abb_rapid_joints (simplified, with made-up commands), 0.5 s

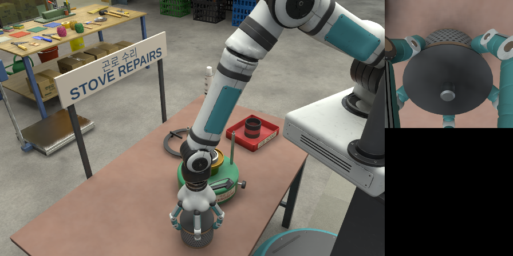R joints -73 51 107 0 23 -40, 204 469 727, 0 -1 -100, -40 92 -1, 93, tips 0 -56 146, 51 -17 147, 32 43 146, -32 44 147, -53 -18 146. Torso joints 678. Base. Camera -316 791 1476, 71 -42 -56, -52 -85 -2
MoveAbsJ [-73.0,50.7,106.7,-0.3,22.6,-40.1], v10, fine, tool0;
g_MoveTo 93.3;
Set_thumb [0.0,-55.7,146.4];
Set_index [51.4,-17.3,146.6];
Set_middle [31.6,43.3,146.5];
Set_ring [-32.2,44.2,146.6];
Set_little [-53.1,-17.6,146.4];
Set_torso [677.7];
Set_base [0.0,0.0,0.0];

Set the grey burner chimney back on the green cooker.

MoveAbsJ [-72.4,36.9,111.6,-0.2,31.5,-43.1], v300, fine, tool0;
g_MoveTo 78.5;
Set_thumb [0.0,-40.5,143.7];
Set_index [28.3,-9.0,140.9];
Set_middle [17.9,24.6,141.6];
Set_ring [-18.2,24.4,141.7];
Set_little [-29.8,-9.6,141.6];
